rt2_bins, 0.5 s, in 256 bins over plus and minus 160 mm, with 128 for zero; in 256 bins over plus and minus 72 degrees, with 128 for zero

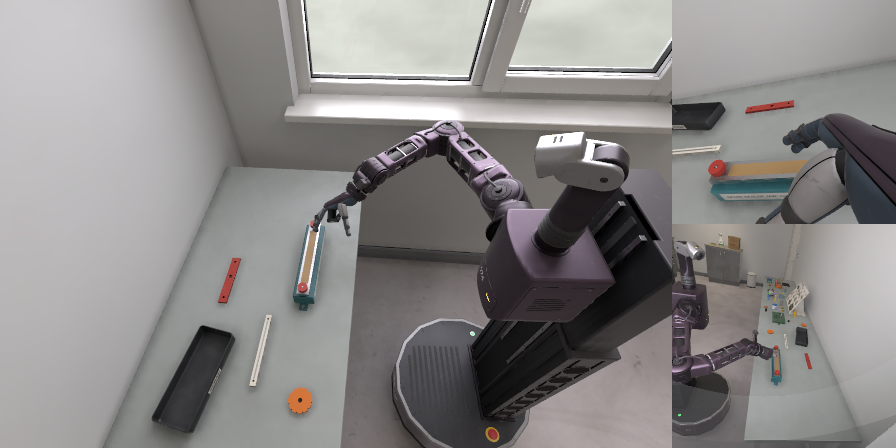R 491 -197 149, 11 78 -62, 95 -27 -17, 81, tips 13 -11 103, 20 89 104, 5 90 105, -9 33 56, -18 33 50. Base. Camera 419 406 942, 6 -62 -78, -100 -5 -4

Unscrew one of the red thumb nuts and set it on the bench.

0 128 128 128 128 128 128 0 128 128 128 128 128 128 128 128 128 128 128 128 128 128 128 177 124 124
